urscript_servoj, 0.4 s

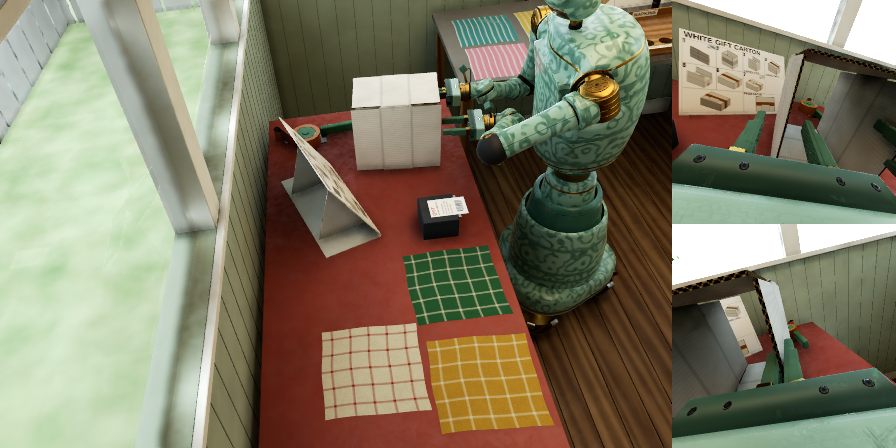R joints 7 21 -32 131 -33 -62 73, 503 -182 181, 100 -9 1, -9 -100 0, 3. L joints 83 13 -119 124 39 -151 171, 460 18 175, 100 -9 -1, -9 -100 0, 51. Torso joints 293. Base. Camera 744 1640 1353, 6 -72 -70, -99 3 -11
servoj([0.1243, 0.3707, -0.5551, 2.2880, -0.5781, -1.0750, 1.2699]) # right
rq_move(248) # right
servoj([1.4463, 0.2193, -2.0733, 2.1699, 0.6753, -2.6442, 2.9803]) # left
rq_move(137) # left
set_torso([0.293])
set_base([0.000, 0.000, 0.0000])

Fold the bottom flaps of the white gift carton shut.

servoj([0.1259, 0.3683, -0.5556, 2.2792, -0.5742, -1.0766, 1.2691]) # right
rq_move(254) # right
servoj([1.4763, 0.2161, -2.0788, 2.1193, 0.5954, -2.5111, 2.9061]) # left
rq_move(158) # left
